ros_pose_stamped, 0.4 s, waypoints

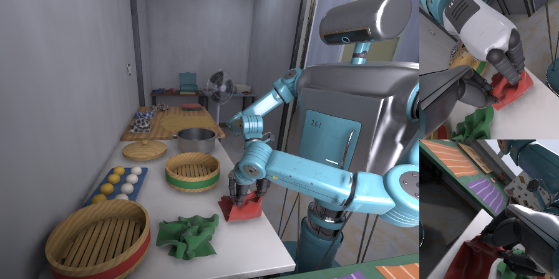R 396 1 886, 0 0 -100, 25 97 -1, 0, tips 15 38 125, 22 49 125, 4 48 125. L 474 -14 867, 0 0 -100, 14 99 0, 0, tips 16 -36 126, 22 -50 126, 6 -49 125. Base. Camera 793 428 1274, -41 -84 -36, -90 42 3
right_pose: {position: {x: 0.3956, y: 0.0014, z: 0.8858}, orientation: {x: -0.124, y: -0.992, z: 0.002, w: 0.001}}
right_gripper: {position: 0.0000}
right_thumb: {thumb_x: 0.0148, thumb_y: 0.0383, thumb_z: 0.1251}
right_index: {index_x: 0.0217, index_y: 0.0491, index_z: 0.1253}
right_middle: {middle_x: 0.0044, middle_y: 0.0483, middle_z: 0.1246}
left_pose: {position: {x: 0.4742, y: -0.0138, z: 0.8669}, orientation: {x: -0.072, y: -0.997, z: 0.002, w: 0.000}}
left_gripper: {position: 0.0000}
left_thumb: {thumb_x: 0.0157, thumb_y: -0.0361, thumb_z: 0.1256}
left_index: {index_x: 0.0221, index_y: -0.0501, index_z: 0.1256}
left_middle: {middle_x: 0.0059, middle_y: -0.0485, middle_z: 0.1252}
base: {forward: 0.0000, left: 0.0000, turn_left: 0.000}

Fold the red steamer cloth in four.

right_pose: {position: {x: 0.3901, y: -0.0256, z: 0.8736}, orientation: {x: -0.124, y: -0.992, z: 0.000, w: 0.000}}
right_gripper: {position: 0.0004}
right_thumb: {thumb_x: 0.0185, thumb_y: 0.0686, thumb_z: 0.1106}
right_index: {index_x: 0.0184, index_y: 0.0290, index_z: 0.1155}
right_middle: {middle_x: 0.0049, middle_y: 0.0401, middle_z: 0.1198}
left_pose: {position: {x: 0.4703, y: -0.0321, z: 0.8568}, orientation: {x: -0.072, y: -0.997, z: 0.002, w: -0.001}}
left_gripper: {position: 0.0006}
left_thumb: {thumb_x: 0.0184, thumb_y: -0.0679, thumb_z: 0.1116}
left_index: {index_x: 0.0183, index_y: -0.0296, index_z: 0.1157}
left_middle: {middle_x: 0.0051, middle_y: -0.0394, middle_z: 0.1198}
base: {forward: 0.0001, left: -0.0007, turn_left: 0.000}
